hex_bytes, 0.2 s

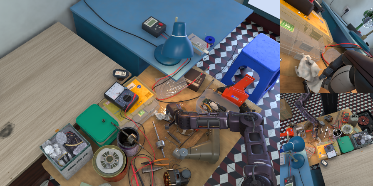R 190 1200 663, -5 98 17, -28 -18 94, 0, tips 11 38 103, 17 46 106, 3 45 104, -10 40 102, -24 42 92. Camera 1244, 3 84 55, 100 -4 0

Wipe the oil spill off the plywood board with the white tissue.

7A28858278088067FCFE1800800800800800800800800800800800800800800800
